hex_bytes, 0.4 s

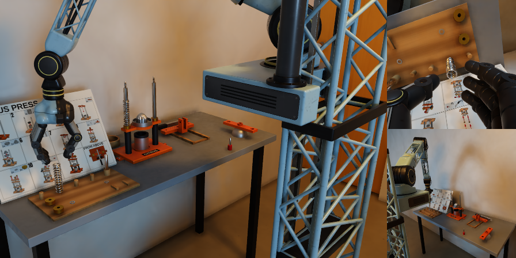R -420 484 1114, -5 100 -3, -91 -6 -42, 40, tips 0 -33 176, 30 31 179, 0 31 178, -30 30 178. Base. Camera 629, 0 34 94, 100 -1 0

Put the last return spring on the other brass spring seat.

7F780191F800800800BC8800800800800800800800800800800800800800800800
